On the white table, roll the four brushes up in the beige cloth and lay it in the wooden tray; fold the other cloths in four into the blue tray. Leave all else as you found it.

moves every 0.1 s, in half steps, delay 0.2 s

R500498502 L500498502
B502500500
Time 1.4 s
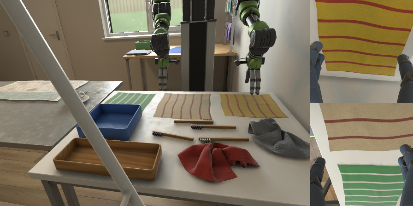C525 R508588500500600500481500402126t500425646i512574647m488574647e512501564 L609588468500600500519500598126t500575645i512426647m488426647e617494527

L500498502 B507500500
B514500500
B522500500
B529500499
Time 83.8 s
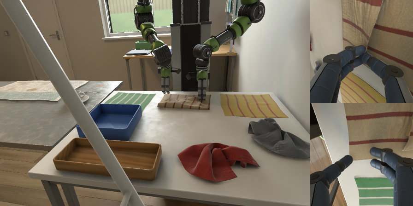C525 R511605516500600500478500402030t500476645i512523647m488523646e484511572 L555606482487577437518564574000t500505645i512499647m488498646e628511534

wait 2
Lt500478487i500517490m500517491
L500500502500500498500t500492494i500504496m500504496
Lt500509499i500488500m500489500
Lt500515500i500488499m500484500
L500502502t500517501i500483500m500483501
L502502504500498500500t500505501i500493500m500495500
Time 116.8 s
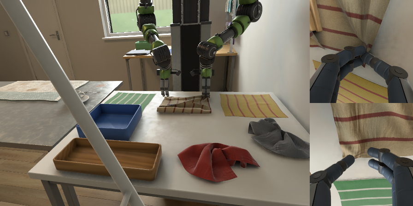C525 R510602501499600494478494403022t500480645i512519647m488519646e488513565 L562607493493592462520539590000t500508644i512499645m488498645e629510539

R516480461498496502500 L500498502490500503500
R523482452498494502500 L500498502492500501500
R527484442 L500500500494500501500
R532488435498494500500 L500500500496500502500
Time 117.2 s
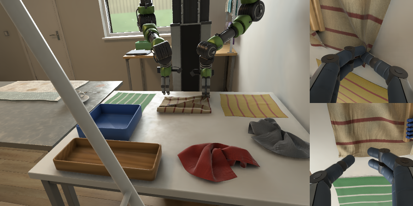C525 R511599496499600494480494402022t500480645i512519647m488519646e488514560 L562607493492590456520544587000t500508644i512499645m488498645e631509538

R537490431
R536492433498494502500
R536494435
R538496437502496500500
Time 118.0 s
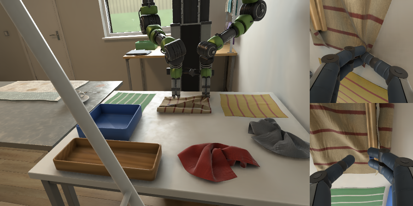C525 R523596474499600494486494401022t500480645i512519647m488519646e495515536 L562607493491588454520547586000t500508644i512499645m488498645e632509538

R528506458508496499500
R517510473506496499500
R507514485504498498500
R503522492
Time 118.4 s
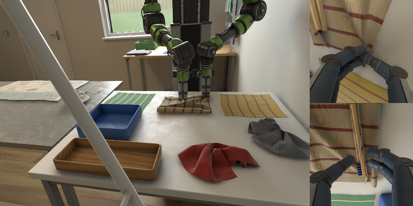C525 R529597465499600499488499401022t500480645i512519647m488519646e500513524 L562607493491588454520547586000t500508644i512499645m488498645e632509538

R500528496
hold
R498512502
hold
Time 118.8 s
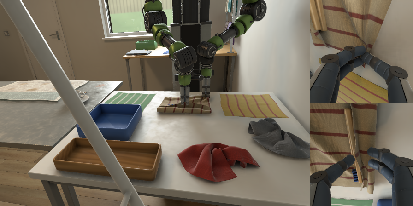C525 R530601463500600500488500401022t500480645i512519647m488519646e501512520 L562607493491588454520547586000t500508644i512499645m488498645e632509538

hold
R500498502
hold
hold
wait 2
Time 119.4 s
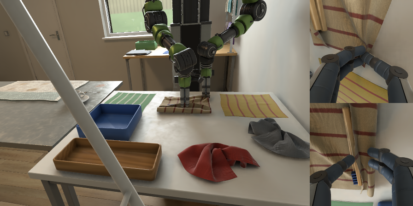C525 R530602463500600500488500401022t500480645i512519647m488519646e501512520 L562607493491588454520547586000t500508644i512499645m488498645e632509538

R500498504
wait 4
R498502504
hold
R498504504500500498500t500504500i500495500m500496500
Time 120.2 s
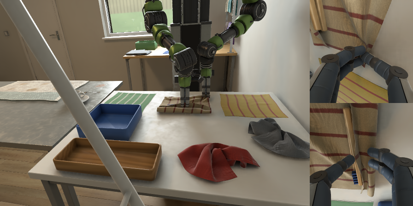C525 R530602463500600500488500401022t500480645i512519647m488519646e501512520 L562607493491588454520547586000t500508644i512499645m488498645e632509538

R500502504t500505500
Rt500505500i500495500m500496500
R499498506t500505500i500494500m500495500
R501498506t500505500i500494500
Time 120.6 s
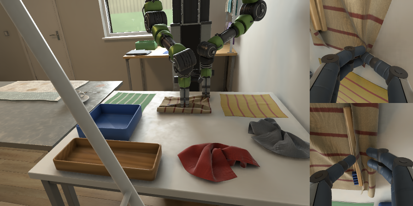C525 R530603464500600500489500401015t500483645i512515647m488516646e501512520 L562607493491588454520547586000t500508644i512499645m488498645e632509538

R501498508t500505500i500494500m500495500
Rt500505500i500494500m500495500
R499500508t500505500i500494500m500495500
Rt500505500i500494500m500495500
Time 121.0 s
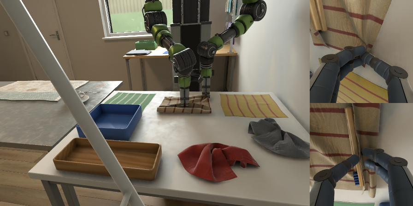C525 R530603464500600500489500401004t500489646i512509647m488511647e501513521 L562607493491588454520547586000t500508644i512499645m488498645e632509538

R499500506t500505500i500494499m500495500
Rt500506500m500495500
R502498504t500502499m500493499
Rt500504498i500496498m500494498
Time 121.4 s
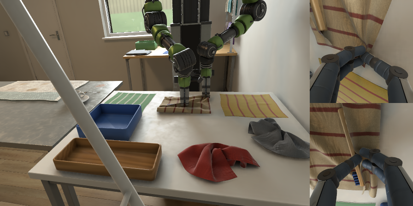C525 R530603465500600500488500401000t500492647i512505648m488508648e501513522 L562607493491588454520547586000t500508644i512499645m488498645e632509538

Rt500513493i500489495m500490495
Rt500523488i500482491m500484491
Rt500528483i500477488m500479488
hold
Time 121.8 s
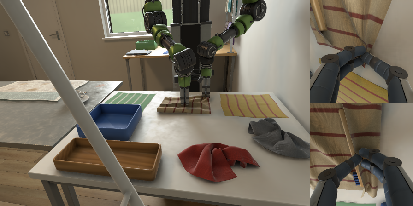C525 R530603465500600500488500401000t500493646i512504647m488506647e501513522 L562607493491588454520547586000t500508644i512499645m488498645e632509538

hold
hold
hold
hold
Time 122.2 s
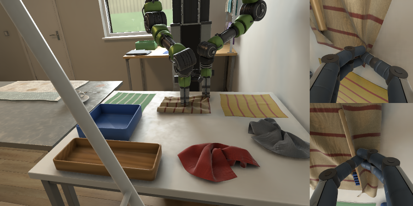C525 R530603465500600500489500401000t500495645i512501647m488506647e501513522 L562607493491588454520547586000t500508644i512499645m488498645e632509538

hold
R498498502498500502500
R498494502496500502500
R500492502494500501500
